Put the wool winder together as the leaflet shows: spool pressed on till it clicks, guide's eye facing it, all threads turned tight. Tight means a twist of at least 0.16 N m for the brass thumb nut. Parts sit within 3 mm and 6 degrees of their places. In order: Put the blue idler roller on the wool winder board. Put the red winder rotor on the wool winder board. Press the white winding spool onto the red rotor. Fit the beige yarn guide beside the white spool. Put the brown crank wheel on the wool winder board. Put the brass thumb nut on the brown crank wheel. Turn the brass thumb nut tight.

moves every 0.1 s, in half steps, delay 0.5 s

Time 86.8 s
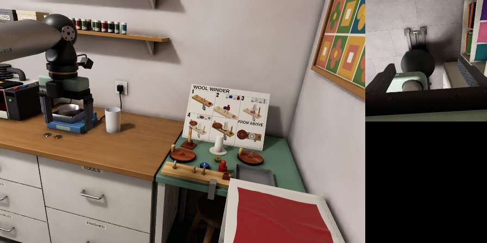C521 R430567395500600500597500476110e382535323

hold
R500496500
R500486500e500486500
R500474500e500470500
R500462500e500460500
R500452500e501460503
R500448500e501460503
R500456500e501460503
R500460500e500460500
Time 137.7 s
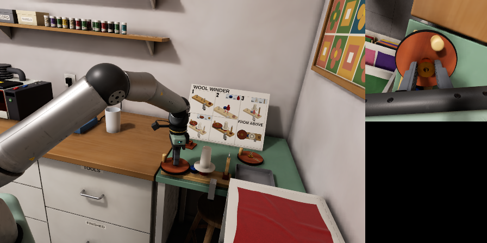C521 R504628458500600500503500600029e457534388

R500500500500604500500
R500498500500602500500
R500498500500602500500
R500498500500602500500
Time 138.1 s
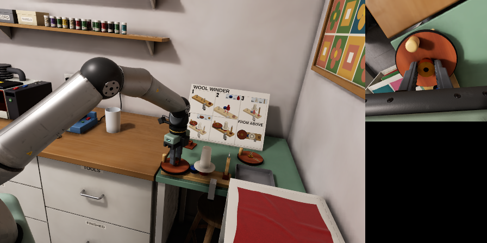C521 R504628458500600500572500569029e453532392

R500498500500602500500
R500498500500602500500
R500498500500602500500
R500498500500604500500
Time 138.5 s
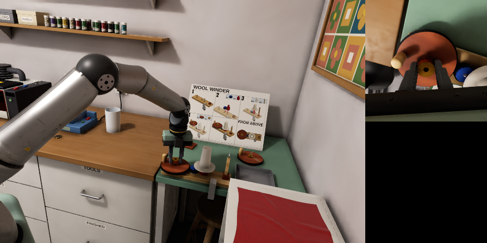C521 R504628458500600500599500487029e449531397

R500498500500602500500
R500498500500602500500
R500498500500602500500
R500498500500602500500
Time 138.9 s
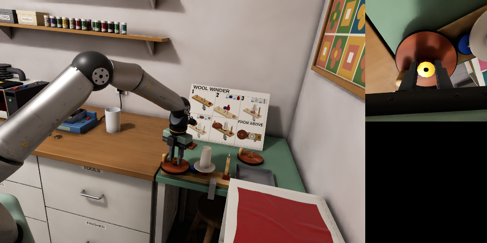C521 R504628458500600500568500427029e444530402

R500498500500604500500
R500498500500604500500
R500498500500602500500
R500498500500602500500
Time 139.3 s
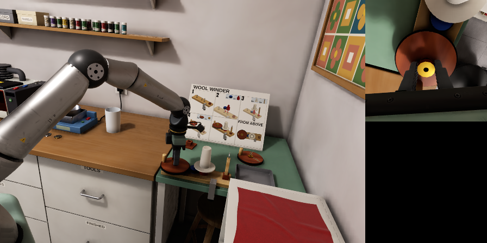C521 R504628458500600500497500400029e440530406

R500498500500602500500
R500498500500602500500
R500498500500602500500
R500498500500604500500
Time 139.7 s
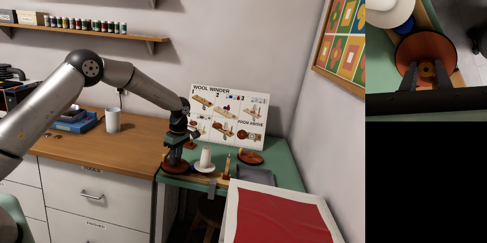C521 R504628458500600500426500432029e436531411

R500498500500604500500
R500498500500594500500
R500498500500580500500
R500498500500572500500
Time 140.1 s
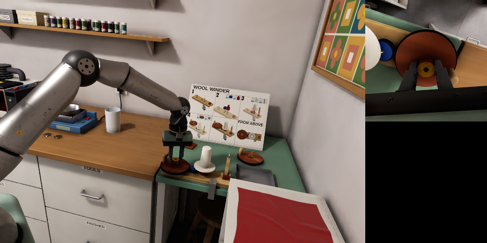C521 R504628458500600500400500504029e432533416

R500498500500552500500e482516525
R500498500500524500500
hold
hold
